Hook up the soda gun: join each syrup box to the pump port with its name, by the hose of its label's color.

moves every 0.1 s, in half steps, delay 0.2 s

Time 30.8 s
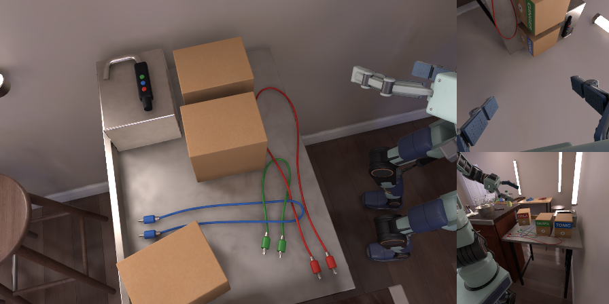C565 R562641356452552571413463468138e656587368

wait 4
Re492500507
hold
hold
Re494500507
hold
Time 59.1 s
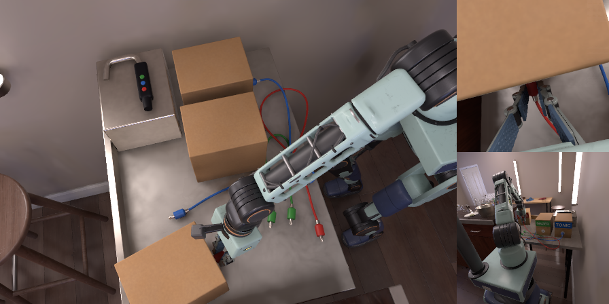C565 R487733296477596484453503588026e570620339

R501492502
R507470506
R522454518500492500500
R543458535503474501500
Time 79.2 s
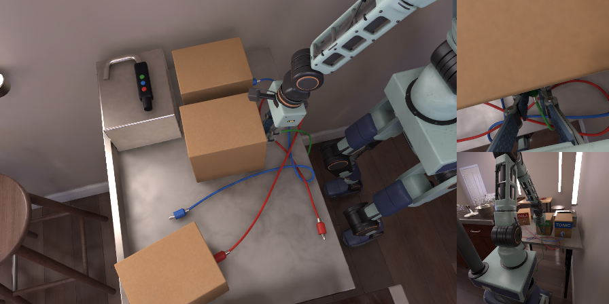C565 R516733375475597499481496598019e587595376

hold
hold
hold
hold
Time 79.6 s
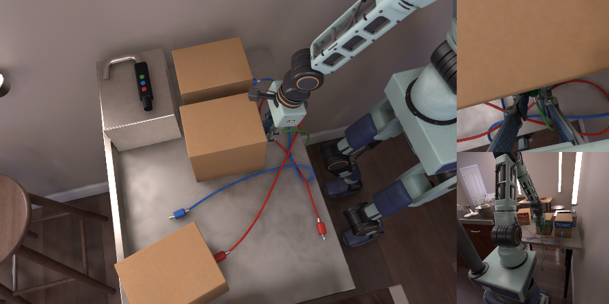C565 R516733375475597499481496598019e587595376

hold
hold
hold
hold
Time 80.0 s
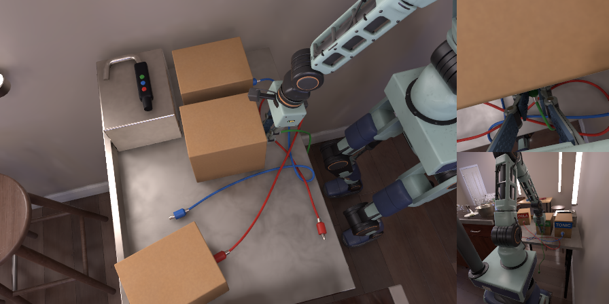C565 R516733375475597499481496598019e587595376

hold
hold
hold
hold
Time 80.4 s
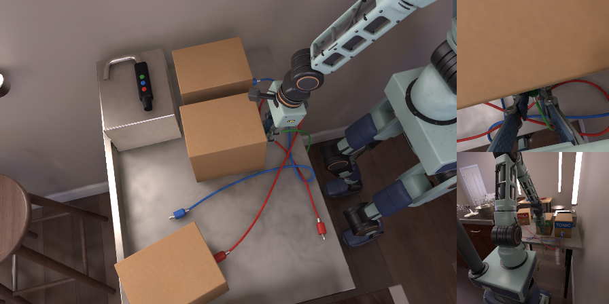C565 R516733375475597499481496598019e587595376

R505500496500498500510
hold
hold
hold
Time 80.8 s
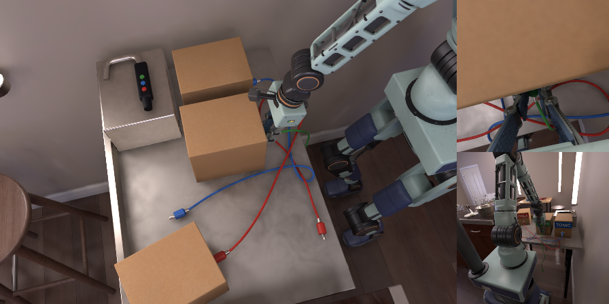C565 R516733375475597499481496598022e587595376

R501498502
R505478502
R511452507
R512436525
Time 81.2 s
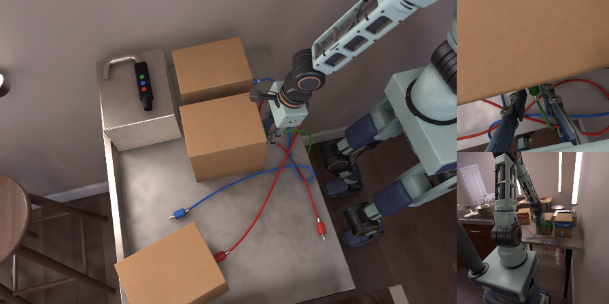C565 R517731375475597499480496598030e589594376

R506434549499500498500
R500434568500500496500
R499436577500500496500
R500440579500500496500
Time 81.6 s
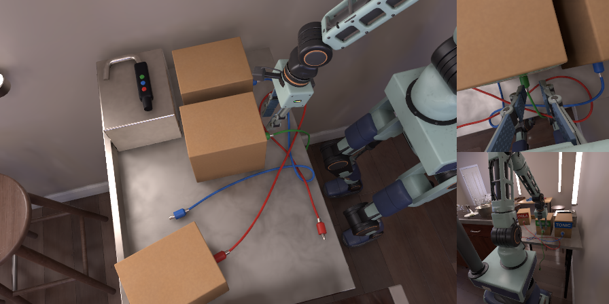C565 R519717384476597498480497598030e601590382

R498440580500500496500
R494438579500500496500
R489440579500500496500
R476448578500500496500
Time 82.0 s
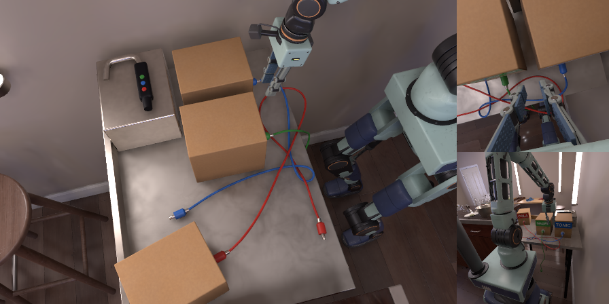C565 R518705399478598498480498598030e605588385

R461456577
R441468571502500495500
R428478564e415526502
R417490551501500497500
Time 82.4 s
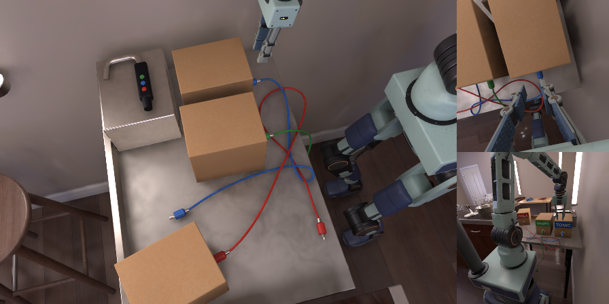C565 R512693417481598498480498598030e602589388

R410496538501500497540
R404502523501500497540
R401506505499498498540
R403506486501500497540
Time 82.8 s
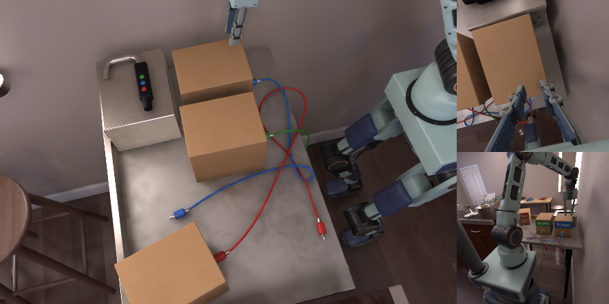C565 R493691427485599498479499598035e581597389

R407506469502500499532
R411508452500500500500
R418508448500500500500
R420508442500500500500
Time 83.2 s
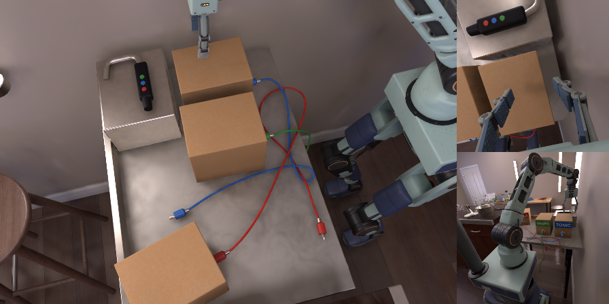C565 R472693422488599498479499598086e563610391

R424508441499500498500
R437508453
R456506468500498500500
R476500481
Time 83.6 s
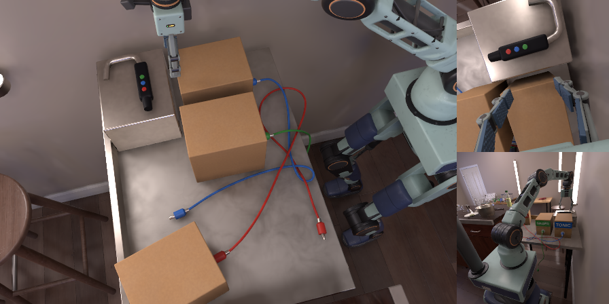C565 R454695409491600498479500598086e546629390

hold
hold
hold
hold
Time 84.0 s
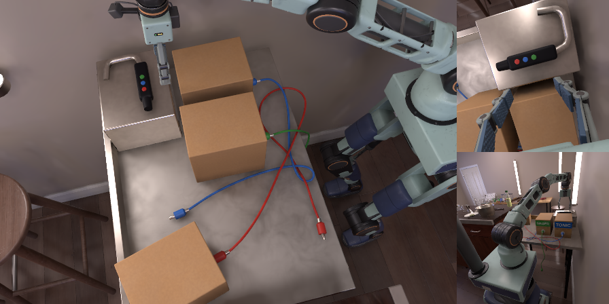C565 R451695407490600498478500598086e543634390

hold
hold
hold
hold
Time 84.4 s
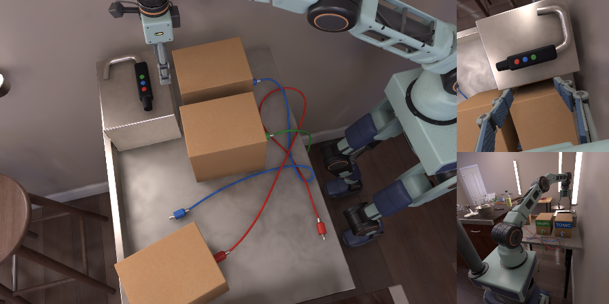C565 R451695407490599498478500598086e543634390

hold
hold
hold
hold
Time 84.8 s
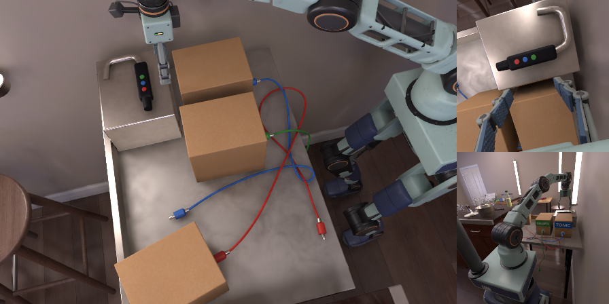C565 R451695407490599498478500598086e544634390

hold
hold
hold
hold
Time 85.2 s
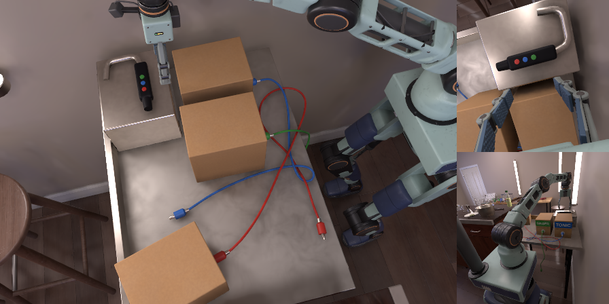C565 R451695407490599498478500598086e544634390

hold
hold
hold
hold
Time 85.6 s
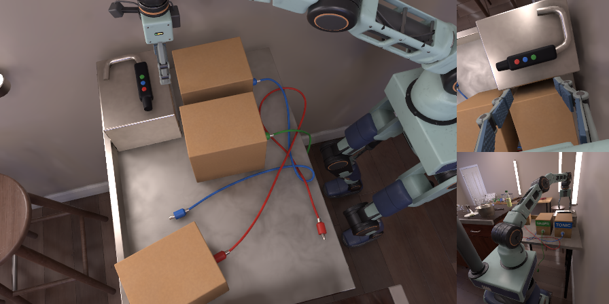C565 R451695407490599498478500598086e544634390

hold
hold
hold
hold
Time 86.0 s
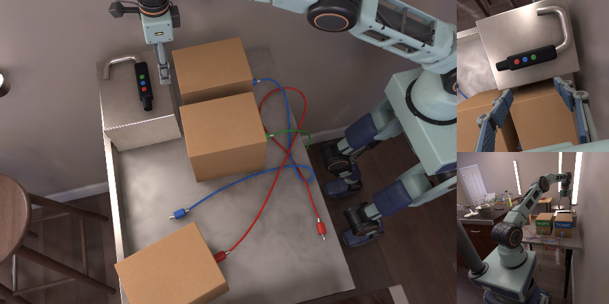C565 R451695407490599498478500598086e544634390

hold
hold
hold
hold
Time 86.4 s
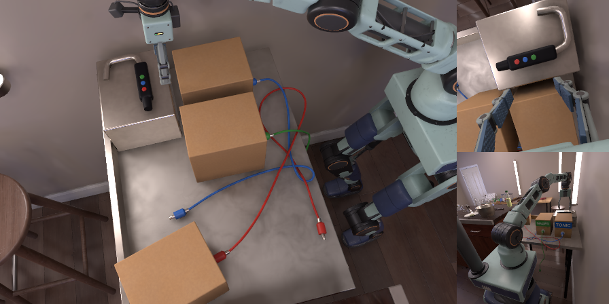C565 R451695407490599498478500598086e544634390

hold
hold
R500504500
R500524500500502500500
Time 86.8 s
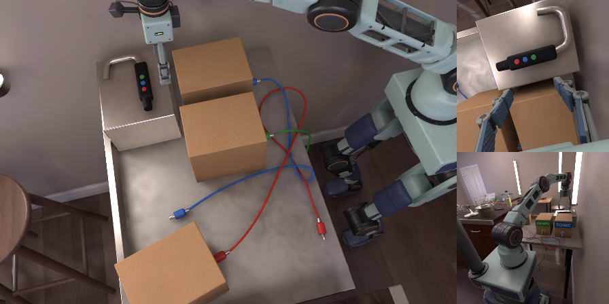C565 R451695407490599498478500598086e544634390

R503546501500504500500
R505558502500504500500
R508554503
R517536504500502500500
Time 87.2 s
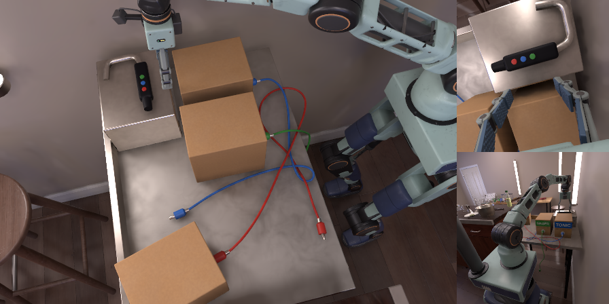C565 R451704407490599498480500598086e544633389

R527518505
R535504508
R544500509
R558500512e531458486
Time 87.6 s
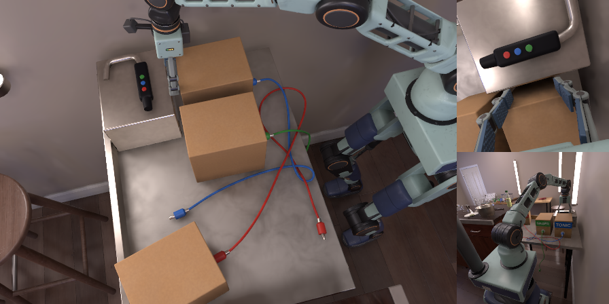C565 R455709408489599498479500598086e548627387

R561500515
R561504515500502496500
R556502517
R548498514
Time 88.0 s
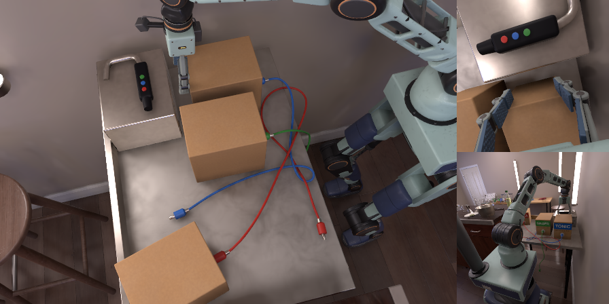C565 R463709409489599498480500598086e554619385

R548498514
R548496514
R551498515
R548496514
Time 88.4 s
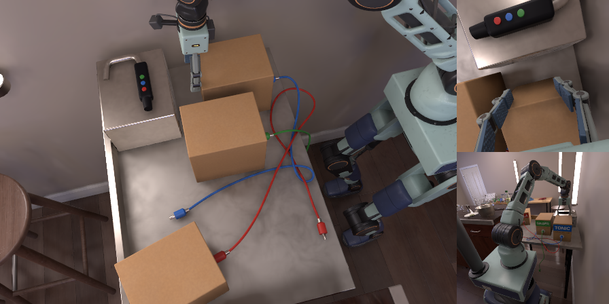C565 R470709411489599498480500598086e558614385

R546496515
R546496515499498498500
R544496513
R545496513
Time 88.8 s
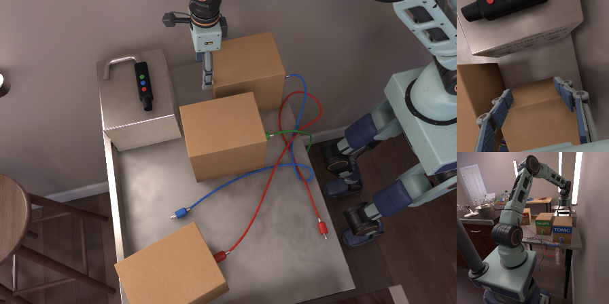C565 R477709412489599498480500598086e562610385

R548496514
R549496516
R544496515
R535496513
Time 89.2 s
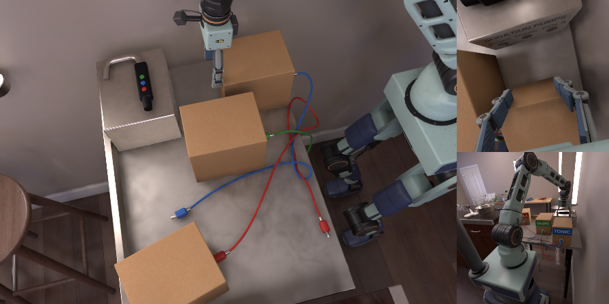C565 R483709414489599498479500598086e567606385

hold
R521500509
hold
hold
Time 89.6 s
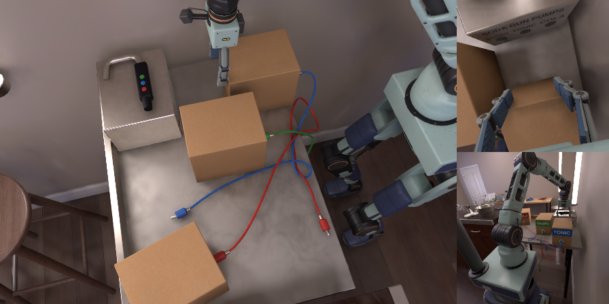C565 R485709414489599498479500598086e569605386

hold
hold
R494482500
R479462489499498498490
R486442473500492500464
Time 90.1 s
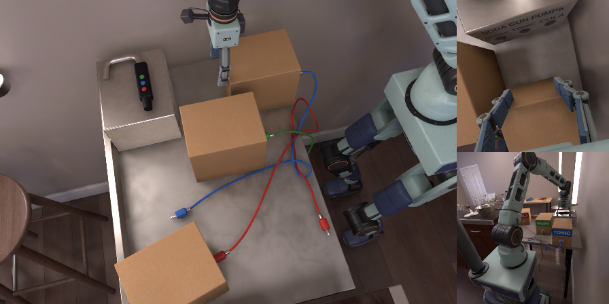C565 R486709414489599498479500598086e569604386

R510436460500484500500
R538442443499474503500
R556458428499468503500
R560474422503464501500
